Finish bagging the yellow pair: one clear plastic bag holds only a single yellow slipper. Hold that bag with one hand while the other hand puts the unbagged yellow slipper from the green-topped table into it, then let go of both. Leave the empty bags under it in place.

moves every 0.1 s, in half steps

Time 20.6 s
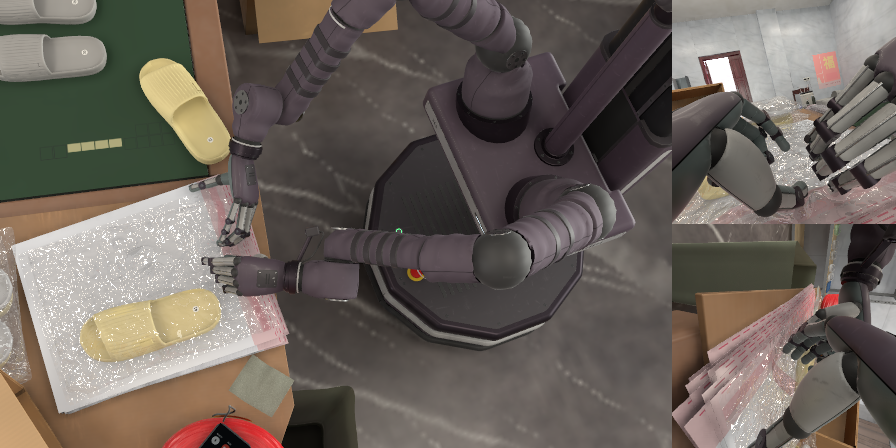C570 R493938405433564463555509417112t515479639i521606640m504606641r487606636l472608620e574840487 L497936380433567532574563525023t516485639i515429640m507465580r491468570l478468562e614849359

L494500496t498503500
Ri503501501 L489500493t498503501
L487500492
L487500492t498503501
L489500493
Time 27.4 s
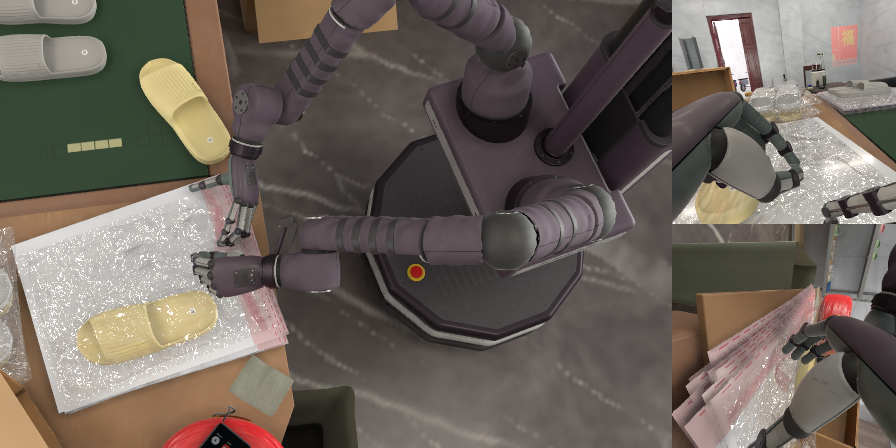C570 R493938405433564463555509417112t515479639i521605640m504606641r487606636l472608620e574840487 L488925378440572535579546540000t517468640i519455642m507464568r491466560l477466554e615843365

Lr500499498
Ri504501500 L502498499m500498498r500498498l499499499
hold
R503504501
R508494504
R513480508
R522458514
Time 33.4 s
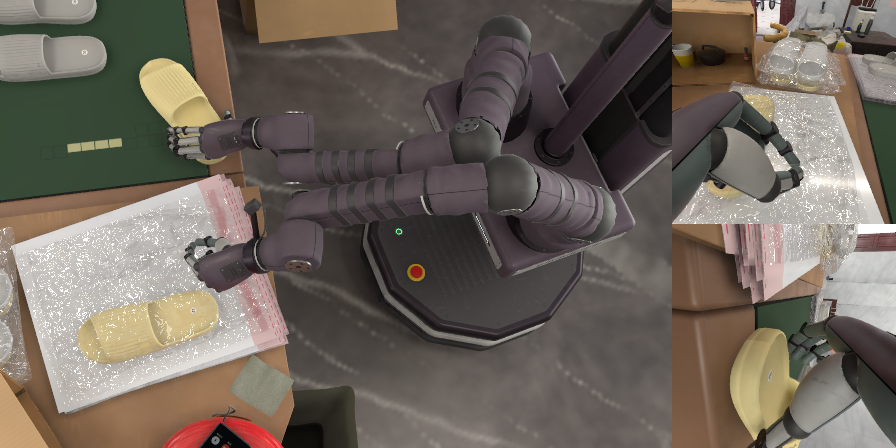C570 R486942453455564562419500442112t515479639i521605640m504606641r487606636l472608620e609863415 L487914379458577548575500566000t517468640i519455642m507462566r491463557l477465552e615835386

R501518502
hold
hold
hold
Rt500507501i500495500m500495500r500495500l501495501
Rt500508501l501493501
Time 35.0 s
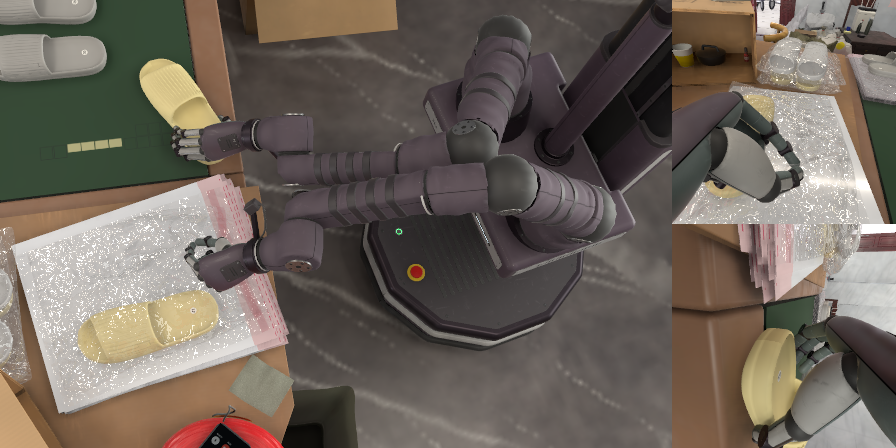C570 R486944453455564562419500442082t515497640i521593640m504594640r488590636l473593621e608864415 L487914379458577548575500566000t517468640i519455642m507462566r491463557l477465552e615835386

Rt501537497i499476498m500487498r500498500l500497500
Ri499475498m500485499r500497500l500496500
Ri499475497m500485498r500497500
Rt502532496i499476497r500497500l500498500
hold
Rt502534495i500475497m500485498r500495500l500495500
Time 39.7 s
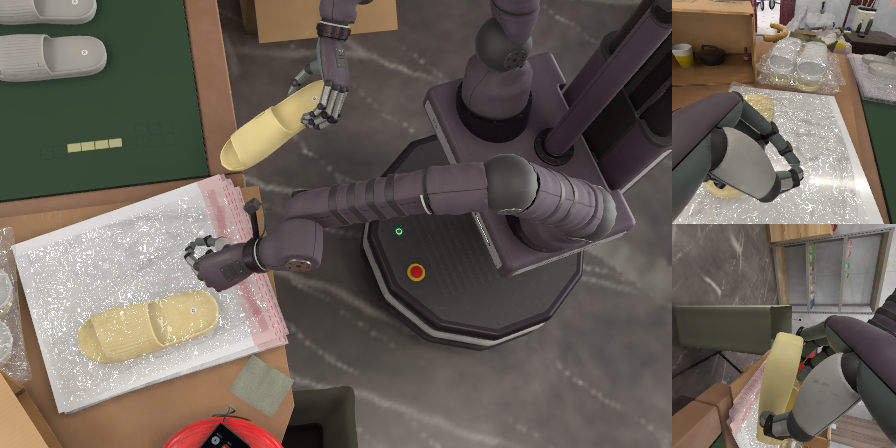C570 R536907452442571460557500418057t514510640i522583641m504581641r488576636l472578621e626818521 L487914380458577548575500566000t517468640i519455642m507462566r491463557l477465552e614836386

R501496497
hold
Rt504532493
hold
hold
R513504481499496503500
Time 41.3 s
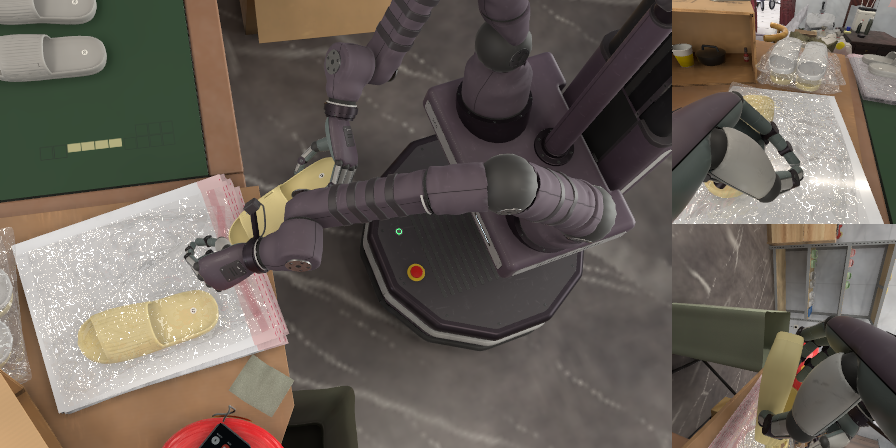C570 R540921415439565455560501420057t516510639i522583641m504581641r488576636l472578621e608819507 L487914380458577548575500566000t517468640i519455642m507462566r491463557l477465552e614836386

R455544424492526513500
R448542429493526515500e445516396
R439542432493526517500
R429540435494524519500
R422536440494522519500
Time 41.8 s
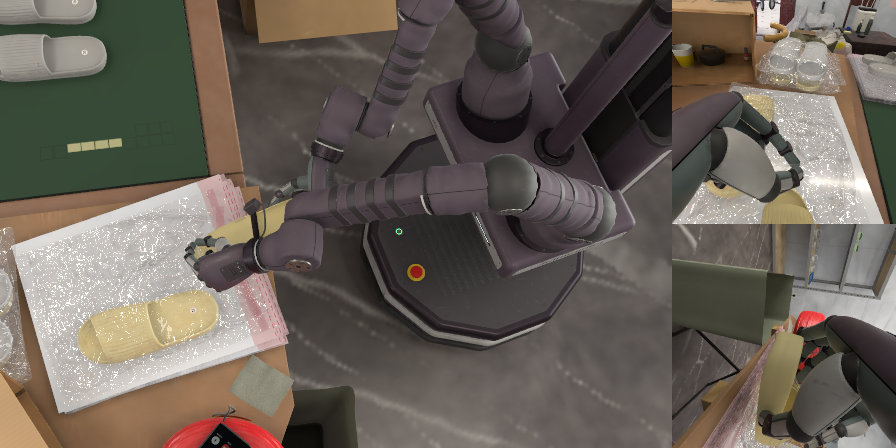C570 R526930400425556464545502411057t516510639i522583641m504581641r488576636l472578621e596823486 L487914380458577548575500566000t517468640i519455642m507462566r491463557l477465552e614836386

R418530446493520517500
R416526451493516515500t503532493i497474494
R416518457494514513500
R416514463496510512500
R417508467497508510500
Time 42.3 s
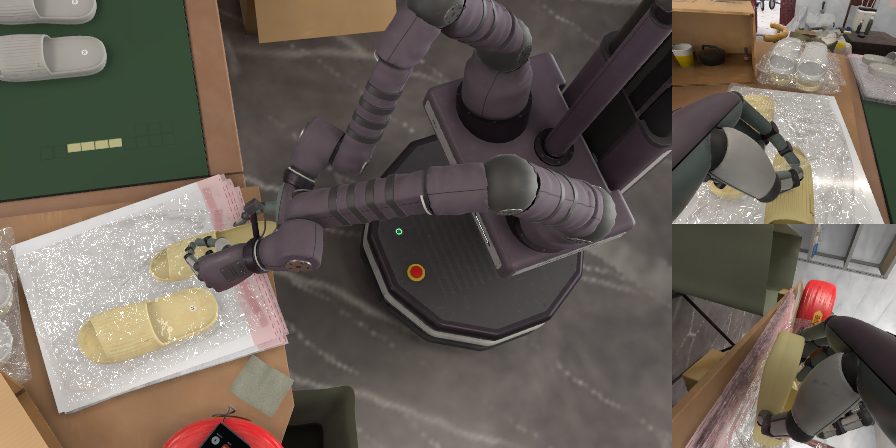C570 R508935390417548470535502406057t517510639i522583641m503581641r488576636l472578621e587831469 L487914379458577548575500566000t517468640i519455642m507462566r491463557l477465552e615835386

R417506473498506507500
R419502475498504505500 L501494502
R423500478498504505500 L500490500
R426500481 L498488501
R429500484 L497486499
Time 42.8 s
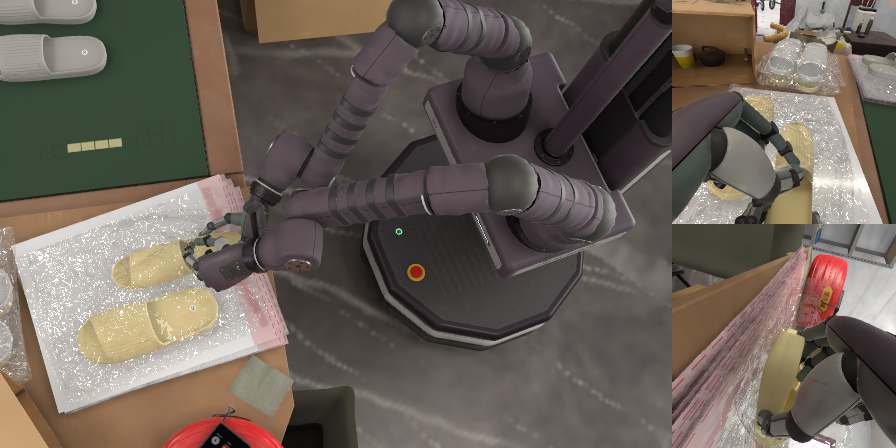C570 R491936385415545472532503405057t517510639i522583641m503580641r488576636l472578621e580840463 L487912379458577548575500566000t517468640i519455642m507462566r491463557l477465552e615835386

R430500488 L498486501
R435498490499498503500 L498486501
R438496492 L498486501
R440498491t501532493 L498488501
R449502492499498498500 L500490500
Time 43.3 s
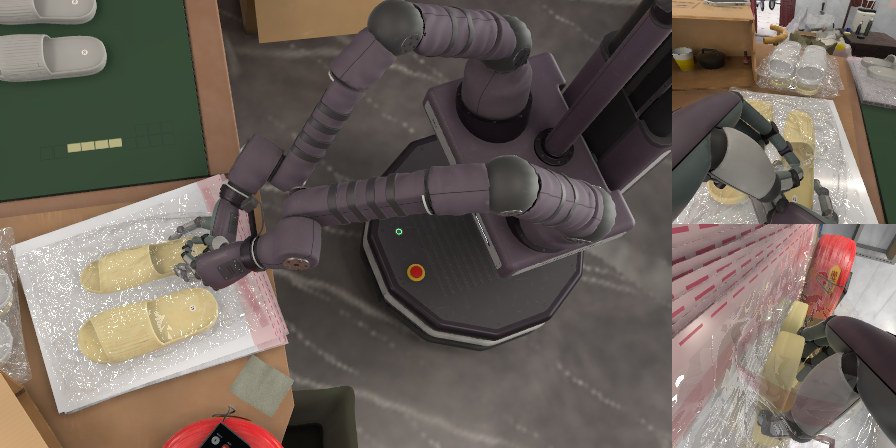C570 R477936383415545472533502406057t517510639i521583641m503580641r488576636l472578621e573847463 L486910379458577548575500566000t517468640i519455642m507462566r491463557l477465552e615835386

R459508493501498496500
R473508496501498496500
R485510499502498495500
R494506500
hold
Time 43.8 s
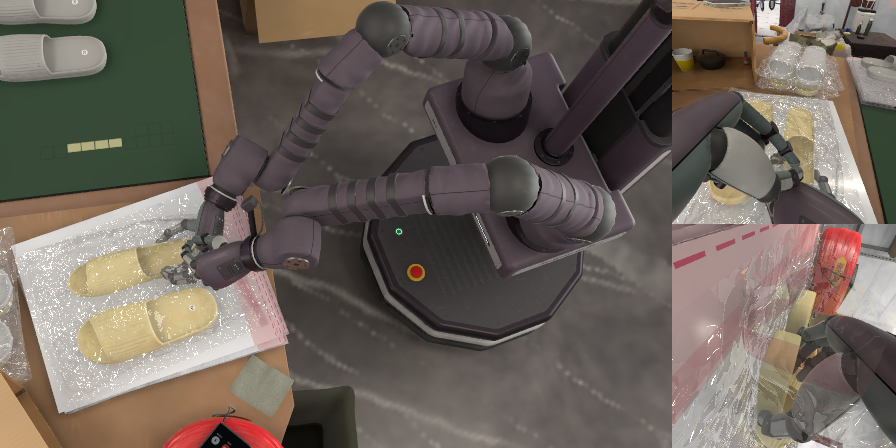C570 R472938382417548471534502406057t516510639i521583641m503580641r488576636l472578621e568852465 L486910379458577548575500566000t517468640i519455642m507462566r491463557l477465552e615835386

Rt500532493m502490497
hold
hold
hold
hold
hold
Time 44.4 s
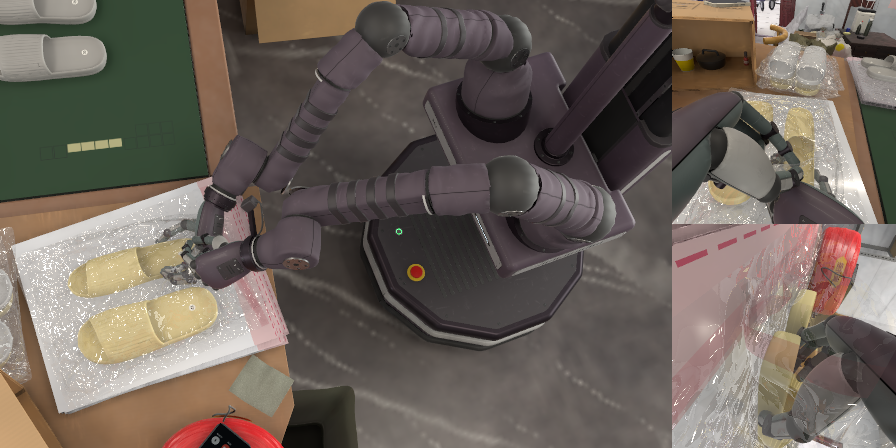C570 R472939382417548471534502406057t516510639i521583641m504580640r488576636l472578621e568853465 L486910379458577548575500566000t517468640i519455642m507462566r491463557l477465552e615835386

hold
hold
hold
hold
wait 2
R503500501t500517498i499487498m501495499
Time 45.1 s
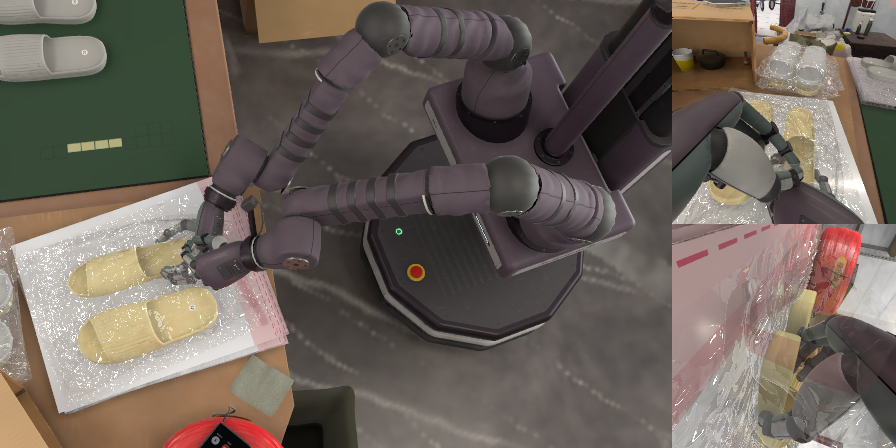C570 R472939382417548471534502406057t515510639i521582641m504580640r488576636l472578621e568853465 L486910379458577548575500566000t517468640i519455642m507462566r491463557l477465552e615835386

R505500502t500501500i500500501m500500501
R515498506t500498500i500502500m500502500r500502500l500502500
R527496510t500497500i500503500m500505500r500505500l500505500
R548496515t500487500i500509499m501511500r500514500l500511500
R565492522t499477499i500518499m502519500r500521500l500517500
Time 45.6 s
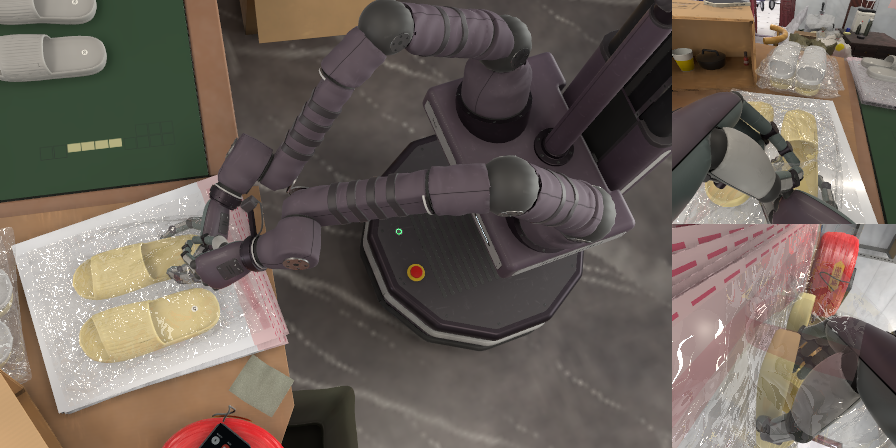C570 R476938383417548471534502406070t516502640i521590641m503586640r488582636l472584621e570850466 L486910379458577548575500566000t517468640i519455642m507462566r491463557l477465552e615835386

R576490525t500476498i499518499m502522500l501513500
R581486527t500482497i500506499m501512499
R589486531i500495500m500499500l500505499
R595484537i500493500m500493500
R598480545t500501501
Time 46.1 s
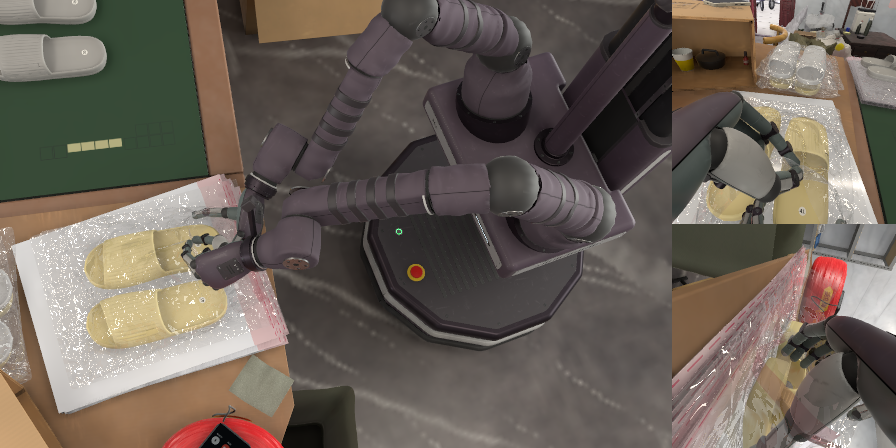C570 R494936389417548471534502406108t514477637i521600640m504600640r488599636l472600621e579839468 L486910379458577548575500566000t517468640i519455642m507462566r491463557l477465552e615835386

R597474554500498500500t501503501 L502498499
R584462566500494500500t501504501 L506508500
R565452579501492497500t501504501 L511520502
R544442593502488499500t500503500 L517536507
R530436600500484500500t500503500 L523548511
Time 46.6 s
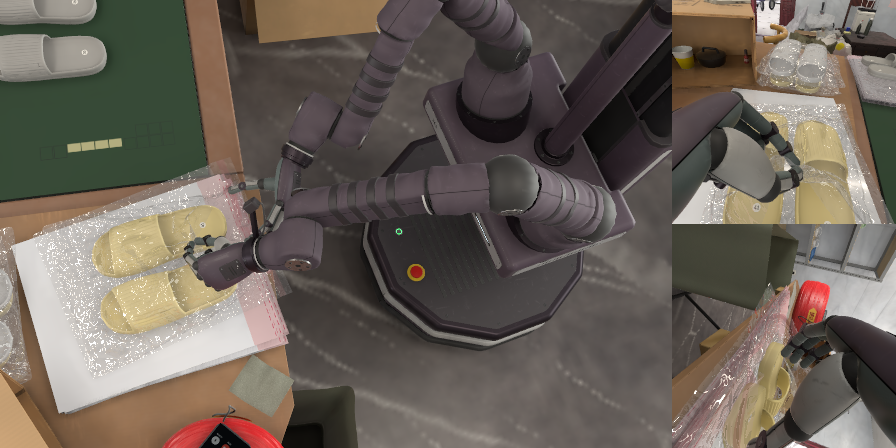C570 R510928403419548467538502408100t515484639i521598640m504598640r488599636l472601620e589827482 L487913380458577548575500566000t517468640i519455642m507462566r491463557l477465552e615835386

R522432607500482500500t500502500 L527556512
R520430607500480500500 L529558511
R520430607500480500500 L529560511
R519432605500482500500 L527558510
R518442589499484498500 L524550509
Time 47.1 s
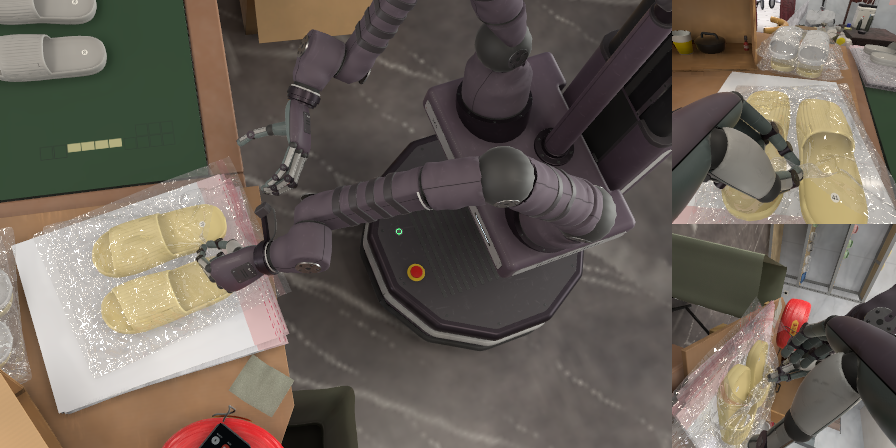C570 R515914425423548457550502414097t515486639i521598640m504598640r488599636l472601620e602821506 L493925382458577548575500566000t517468640i519455642m507462566r491463557l477465552e613836390

R515456569501486497500 L520538504i499514493
R508474542 L514522504t499491497i498508495m500501503r500501503l501501502
R503486520 L507510502t499501499i498495498m500503509r500504508l501502505
Lt500507499i500487498m500502507r500502509l501503509
Lt500509500i500486499m499501509r500501507l501503507
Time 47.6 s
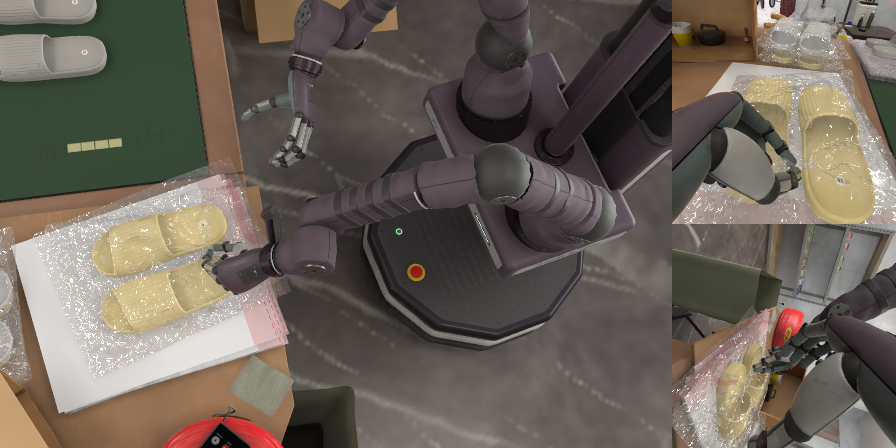C570 R517908434427549452556502417097t515486639i521598640m504598640r488599636l472601620e607820511 L495931383458577548575500566000t515469639i516450640m507465573r491467565l478467558e612837391

Lm499500506r500501506l500501505
Lm500500505
Li499500500r500501502
L502496499m500500501
L506484498
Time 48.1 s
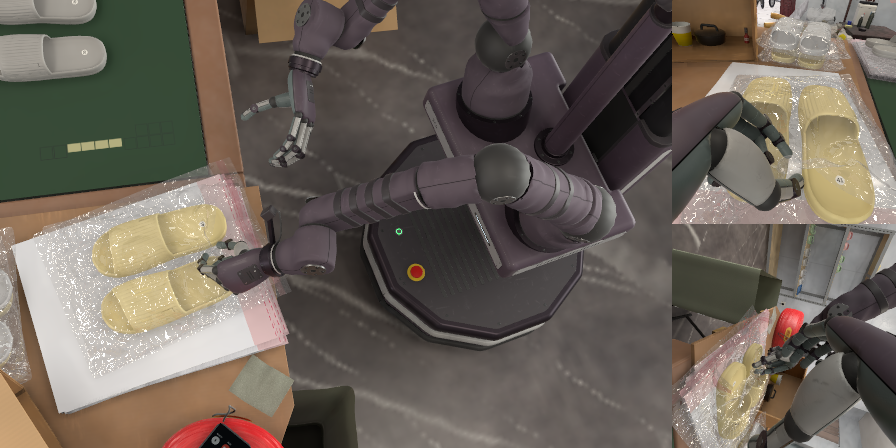C570 R517908434427549452556502417097t515486639i521598640m504598640r488599636l472601620e607820511 L495931383458577548575500566008t515476640i515440640m507465579r491468570l478468563e612837391

L511468494t500506500i500494500
L517446488t500512500i500488500
L525430481
L539422472
L552422461
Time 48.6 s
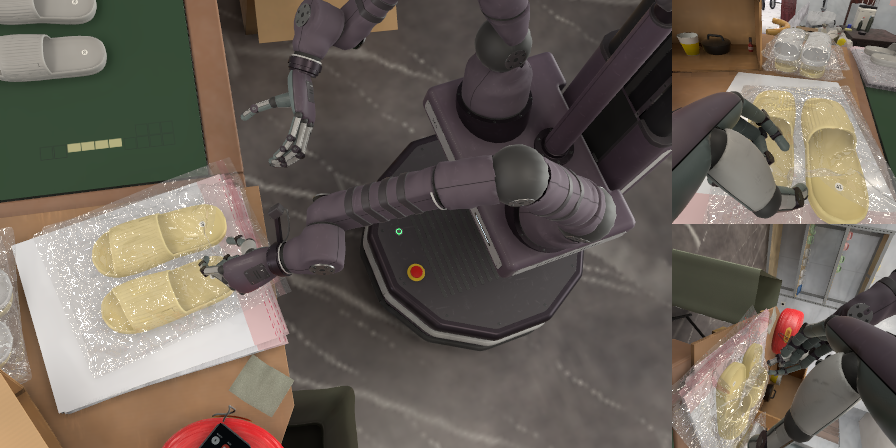C570 R517908434427549452556502417097t515486639i521598640m504598640r488599636l472601620e607820511 L499920380457577548575500566026t515488640i515428640m506465580r491468570l478468563e619831388

L567426448
L578430437
L585432433
R503498501 L586434430
L575442441
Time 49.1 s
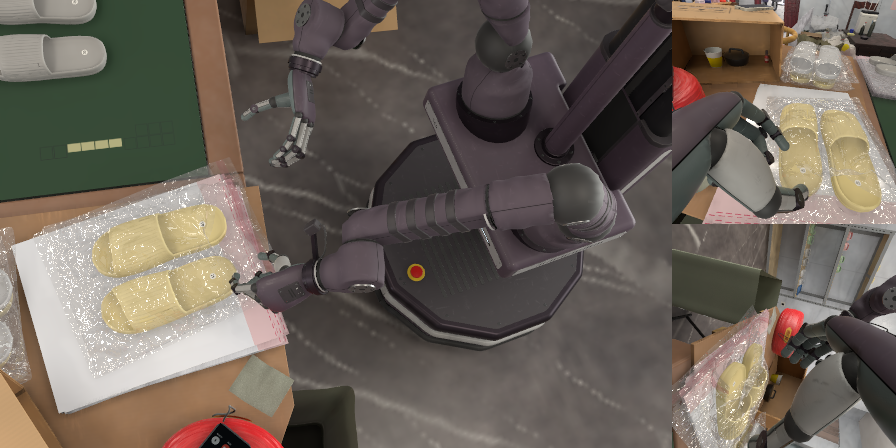C570 R517908434427549452556502417097t515486639i521598640m504598640r488599636l472601620e607820511 L514905367457577548575500566026t515488640i515428640m506465580r491468570l478468563e638822377

L558454455
L535472473
L517486488
hold
hold
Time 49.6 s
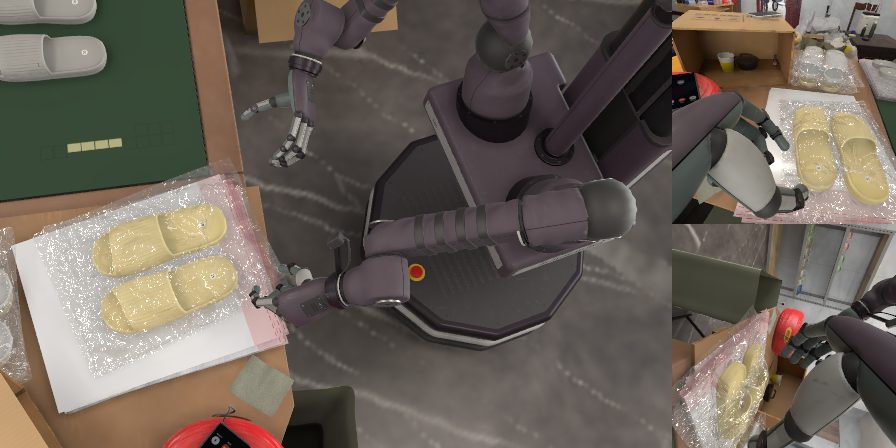C570 R517908434427549452556502417097t515486639i521598640m504598640r488599636l472601620e607820511 L522899361458577548575500566026t515488640i515428640m506465580r491468570l478468563e647820371

hold
L483504499503496501500
L461512498505492502500
L430524499508488504500
L408532498508482504500
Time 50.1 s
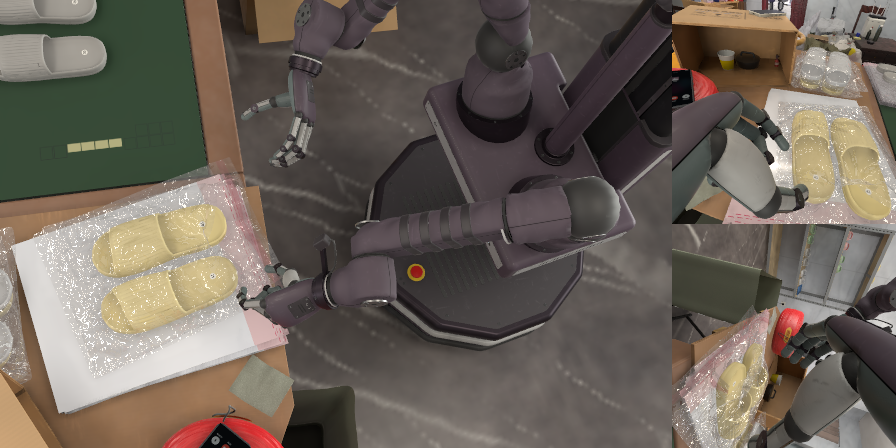C570 R517908434427549452556502417097t515486639i521598640m504598640r488599636l472601620e607820511 L514902361455575548572499569026t515488640i515428640m506465580r491468570l478468563e642822373

L396538498508480506500
L389538498508478506500
L389536496508478506500
L387536498508478506500
L389538498508478506500
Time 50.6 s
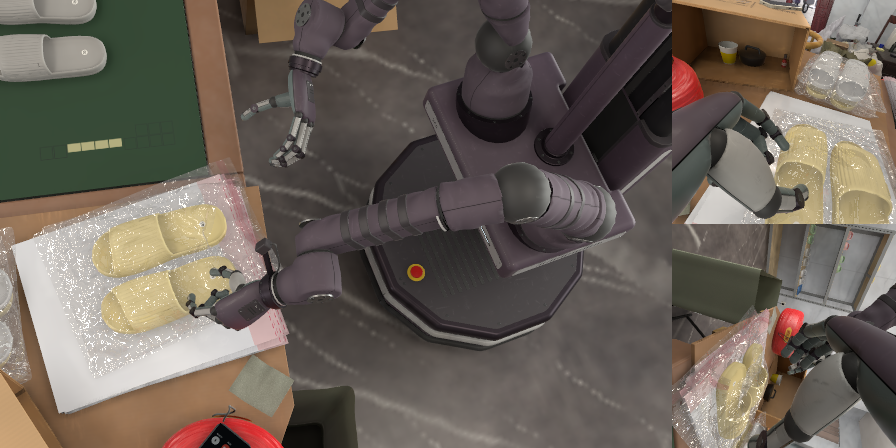C570 R517908434427549452556502417097t515486639i521598640m504598640r488599636l472601620e608820511 L489910360445570546561496579026t515488640i515428640m506465580r491468570l478468563e619833382

L394538498508478506500
L404538499506480506500
L417538499504484505500
L434540497503490503500
L448540497
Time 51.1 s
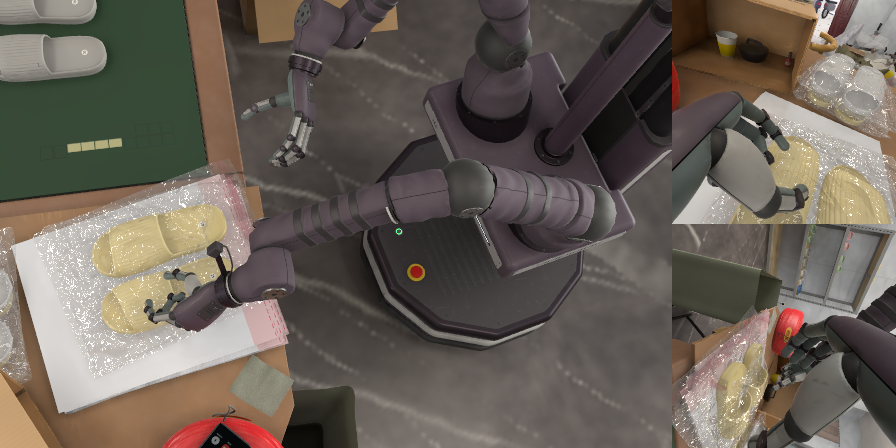C570 R517908434427549452556502417097t515486639i521598640m504598640r488599636l472601620e608820512 L470919359439567542552494585026t515488640i515428640m506465580r491468570l478468563e601850390

L463534498
L476526498e478540497
L487514498e488524496
Le495512498
hold
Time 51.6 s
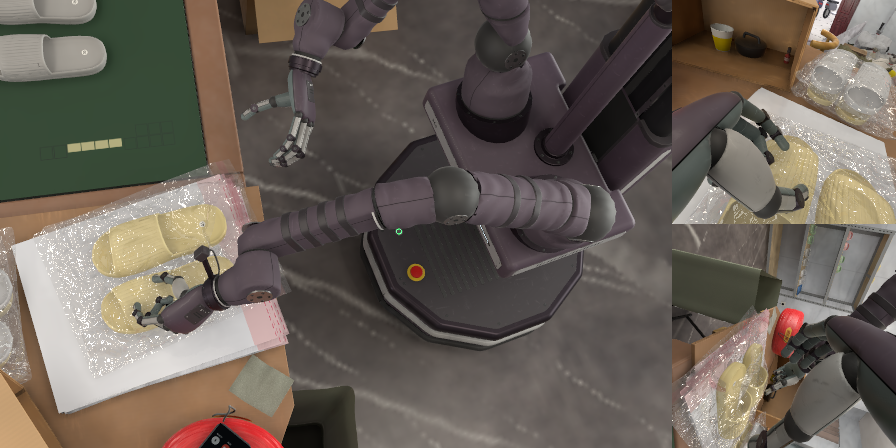C570 R517908434427549452556502417097t515486639i521598640m504598640r488599636l472601620e608820512 L465923359438567542551493586026t515488640i515428640m506465580r491468570l478468563e597858389

hold
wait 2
L502502499
L502504499
L502506499
L502506499
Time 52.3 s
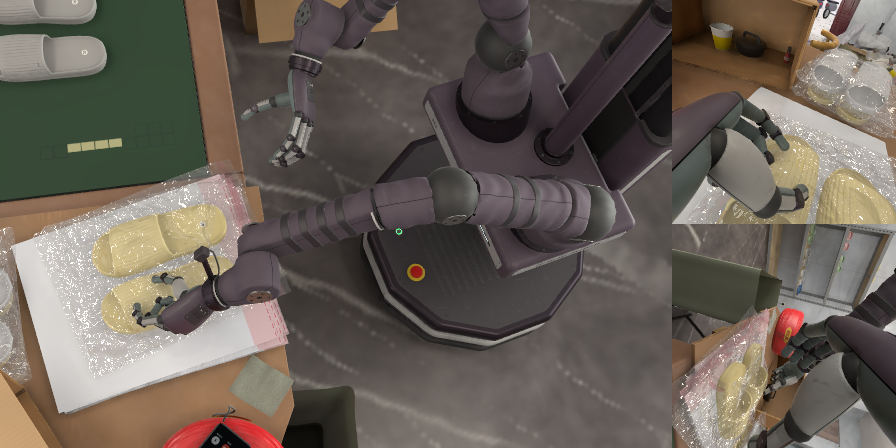C570 R517908434427549452556502417097t515486639i521598640m504598640r488599636l472601620e608820512 L465924359438567542551494586026t515488640i515428640m506465580r491468570l478468563e596858389

L504508499
L504508499
L502508499
L502506499
L502506499
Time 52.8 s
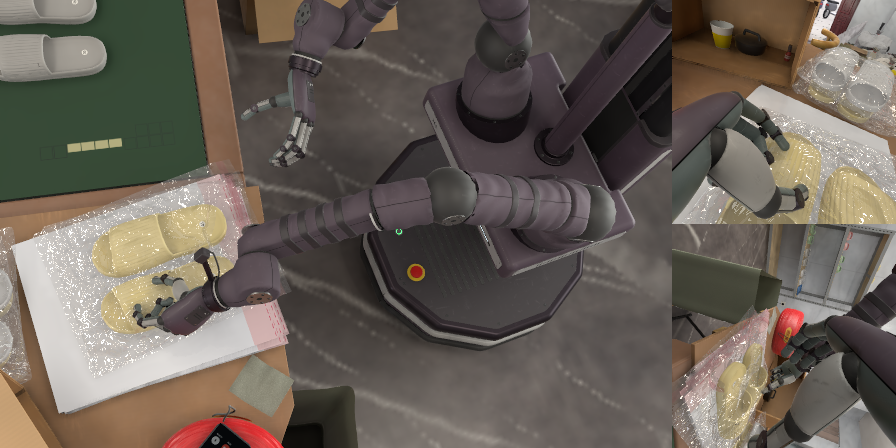C570 R517908434427549452556502417097t515486639i521598640m504598640r488599636l472601620e608820512 L465926359438567542551494586026t515488640i515428640m506465580r491468570l478468563e596859389

L503508501
L503510501
L502498499500500500500i500499501
hold
hold
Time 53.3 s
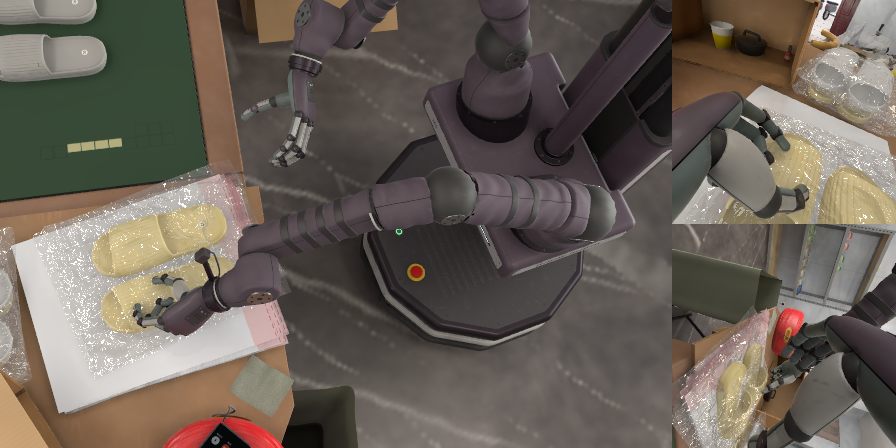C570 R517908434427549452556502417097t515486639i521598640m504598640r488599636l472601620e608820512 L465926359438566542551494586026t515489640i515429641m506465580r491468570l478468563e596859389

Li499498501
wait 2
L501500497
L500502494i500498500
L495502487500502500500
L492502482500504500500i500497500
L487502475500506500500i499497500
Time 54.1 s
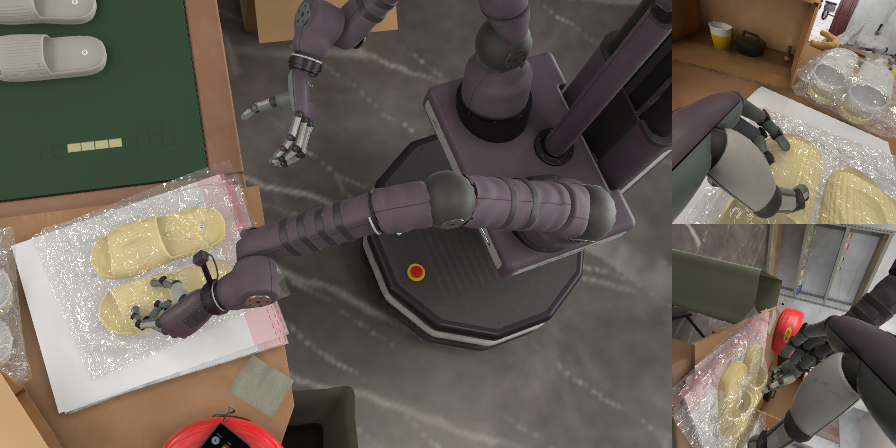C570 R517908434427549452556502417097t515486639i521598640m504598640r488599636l472601620e608820512 L464926358438567542552494585026t515488640i515429641m506465580r491468570l478468563e595860387

L486502471
L485502467500506500500
L484502465502506499500
L483502463502506499500i499498501
L483502463502506499500
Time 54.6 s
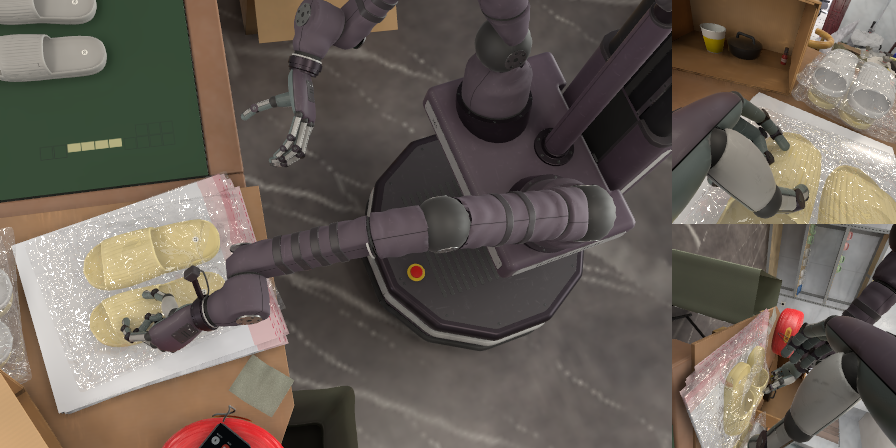C570 R517908434427549452556502417097t515486639i521598640m504598640r488599636l472601620e608820512 L460926351440566545556494583027t515489640i515428640m506465580r491468570l478468563e594867378

L485502467500506500500
L487502468500506500500
L488502472500506500500
L492502477i500497501
L497502484
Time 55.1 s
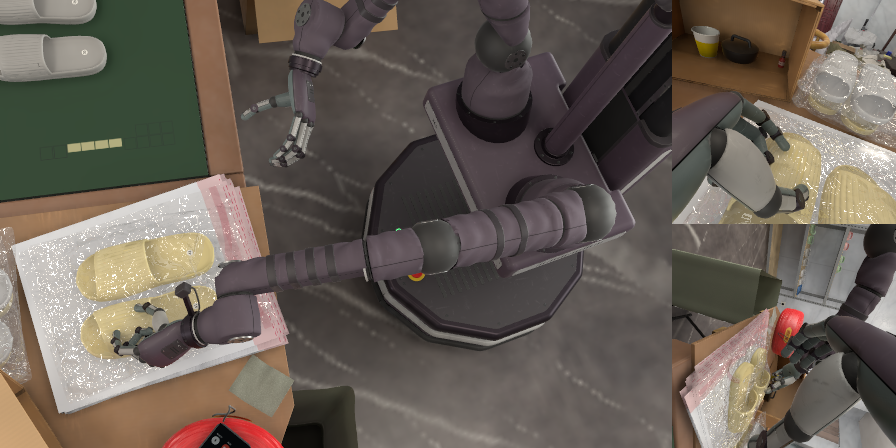C570 R517908434427549452556502417097t515486639i521598640m504598640r488599636l472601620e608820512 L457926345442566547559494580027t515488640i515428641m506465580r491468570l478468563e592878372

hold
hold
hold
hold
L508488504i499498500
L511474509
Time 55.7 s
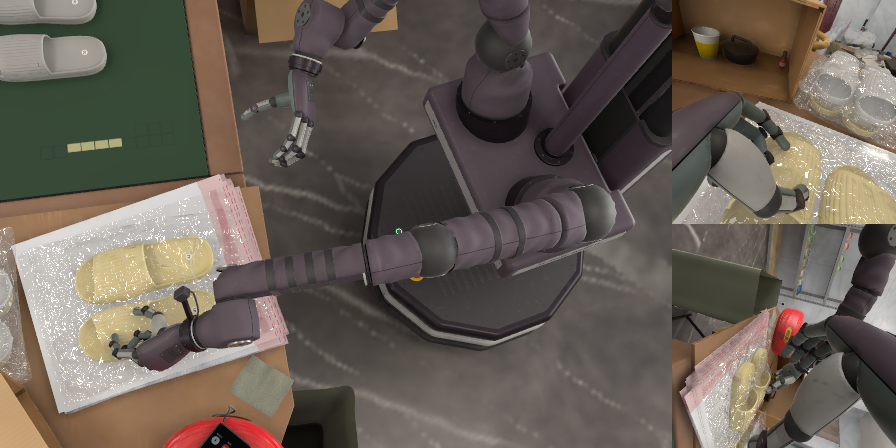C570 R517908434427549452556502417097t515486639i521598640m504598640r488599636l472601620e608820512 L457926344442566548559494580027t515488640i515427641m506465580r491468570l478468563e592880371

L517456519496504501500
L526448531493506504500i500501499
L538456542484512510500i501502499
L545470552475518515500
L551484557470522519500i500501500
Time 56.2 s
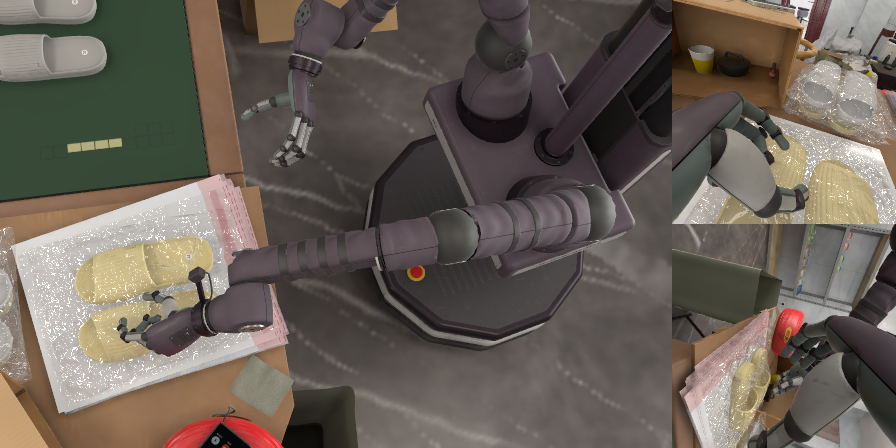C570 R517908434427549452556502417097t515486639i521598640m504598640r488599636l472601620e608820512 L462918351442567546564503577027t515488639i515428640m506465580r491468570l478468563e598862373

L554488558469524521500
L554490560467526522500
L554490560467526522500
L553492562467526520500
L553492562469526519500
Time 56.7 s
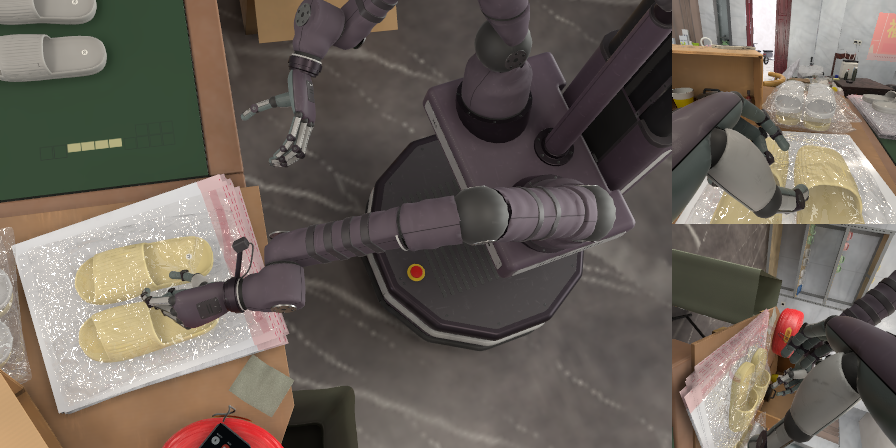C570 R517908434427549452556502417097t515486639i521598640m504598640r488599636l472601620e608820512 L473916363439568540574531560027t515488640i515428640m506465580r491468570l478468563e606847377

L550496561469526519500e525464517
L550502559469524521500
L548518553471524520500
L543534546472522518500
L534546537476520517500
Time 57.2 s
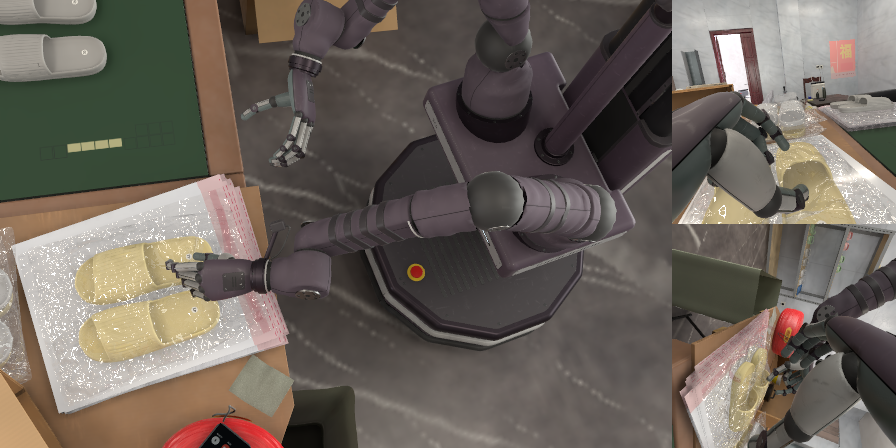C570 R517908434427549452556502417097t515486639i521598640m504598640r488599636l472601620e608820512 L483918375435568535576554536027t515488640i515428640m506465580r491468570l478468563e610841381

L524552528479518513500
L513550514486512509500
L504544507491508505500
L498530501
L495520498
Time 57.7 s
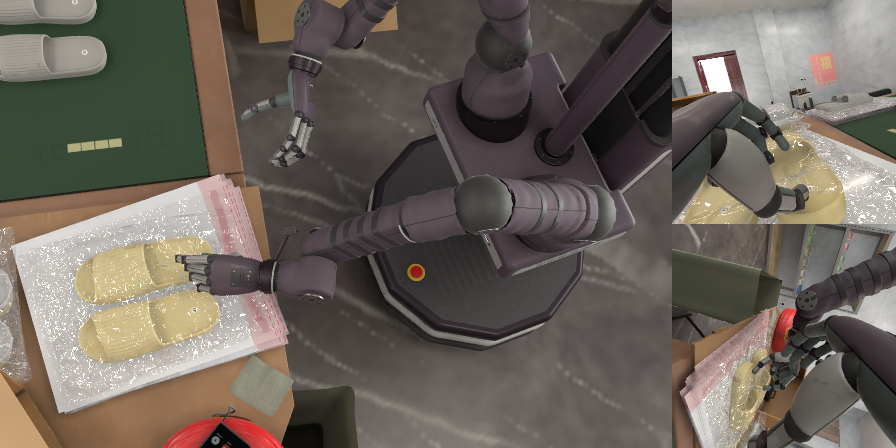C570 R517908434427549452556502417097t515486639i521598640m504598640r488599636l472601620e608820512 L485928379434567533575562523027t515488640i515428640m506465580r491468570l478468563e606846381

L497510497
hold
hold
hold
L500498500t500496500i500504500
L497498499
